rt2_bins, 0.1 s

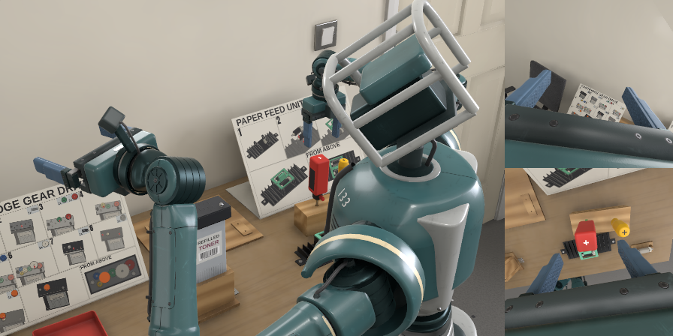R 336 -563 286, 1 -1 -100, -57 -82 0, 84. L 474 295 679, 95 -30 -11, -30 -95 6, 110. Base. Camera -97 1033 1184, 32 -80 -52, -93 -37 0

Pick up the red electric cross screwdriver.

0 127 127 127 128 128 128 60 128 128 128 128 128 128 0 128 128 128
